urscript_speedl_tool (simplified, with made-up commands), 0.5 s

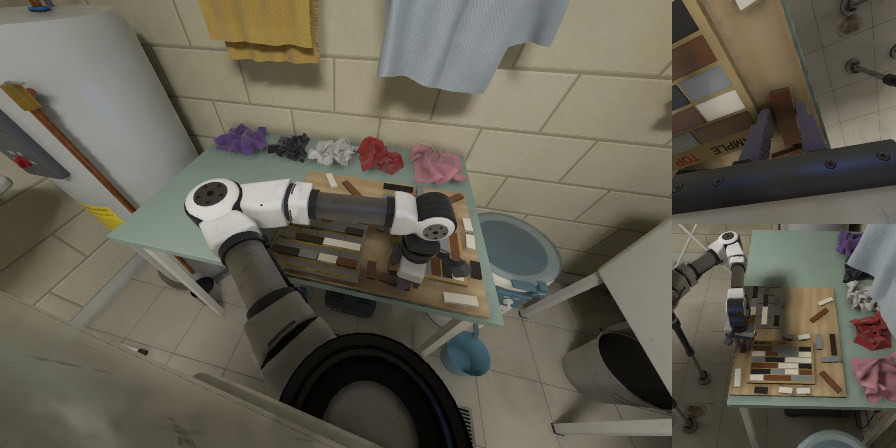R 163 500 256, 0 100 0, -37 0 -93, 28. Base. Camera 1320, 0 76 66, 100 0 0

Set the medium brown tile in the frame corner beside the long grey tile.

speedl(in_tool([-0.002, -0.002, 0.015, 0.00, 0.00, 0.00]), a=5)
rq_move(255)
set_base([0.000, 0.000, 0.000])
